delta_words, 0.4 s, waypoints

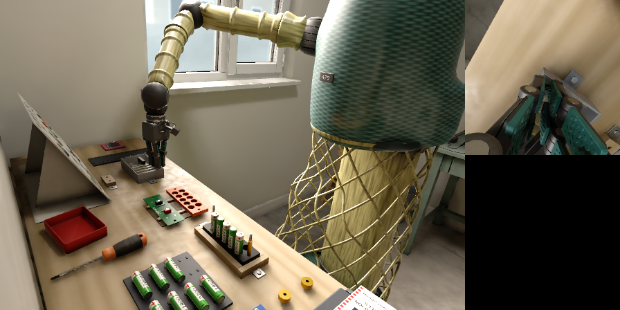R -242 426 947, -2 100 0, -53 -1 -85, 7. Base. Camera 484, 2 38 93, 100 -6 0

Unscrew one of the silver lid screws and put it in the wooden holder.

R near 10 tipaway 1 ccw 47 close 7 B500500500
